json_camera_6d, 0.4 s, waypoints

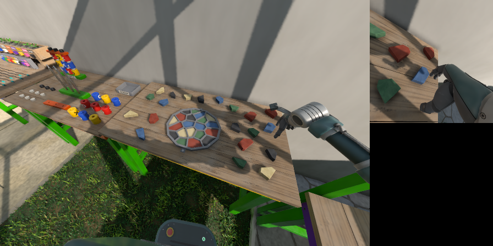R 475 36 628, 1 67 74, 60 -59 53, 77, tips 15 1 124, 24 92 125, 6 93 125, -10 40 66, -21 39 60. Base. Camera 552, 0 -67 -74
{"arm": {"position": [0.475, 0.036, 0.628], "rotation": [-0.796, -0.444, 0.411, 0.605, -0.590, 0.534], "gripper": 0.077, "thumb": [0.015, 0.001, 0.124], "index": [0.024, 0.092, 0.125], "middle": [0.006, 0.093, 0.125], "ring": [-0.010, 0.040, 0.066], "little": [-0.021, 0.039, 0.060]}, "base": [0.000, 0.000, 0.000]}

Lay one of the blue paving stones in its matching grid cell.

{"arm": {"position": [0.477, 0.027, 0.634], "rotation": [-0.796, -0.444, 0.411, 0.605, -0.590, 0.534], "gripper": 0.077, "thumb": [0.015, 0.001, 0.124], "index": [0.024, 0.092, 0.125], "middle": [0.006, 0.092, 0.125], "ring": [-0.010, 0.040, 0.066], "little": [-0.021, 0.039, 0.059]}, "base": [0.000, 0.000, 0.000]}
